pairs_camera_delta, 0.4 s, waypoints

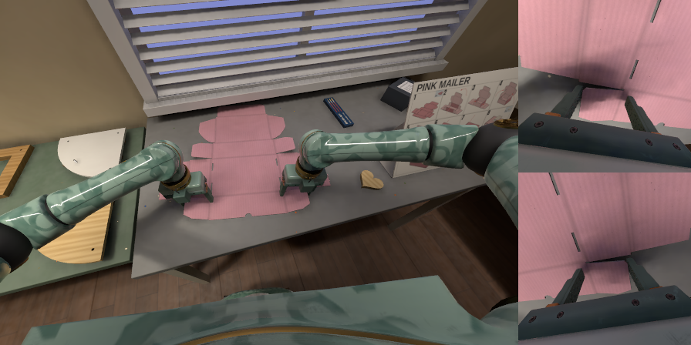R 116 62 612, -10 56 82, 99 -2 13, 77. L -194 86 594, 10 54 83, 99 -14 -3, 77. Base. Head -6 56. Camera 563, 0 -56 -83

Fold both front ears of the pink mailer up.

R: position x=-20 y=-22 z=-33 rotation rx=-0.3 ry=-4.3 rz=+2.8 | L: position x=+20 y=-22 z=-33 rotation rx=+0.5 ry=+4.3 rz=-2.9 grip=-2 | base forward=+0 left=+0 turn_left=+0.0
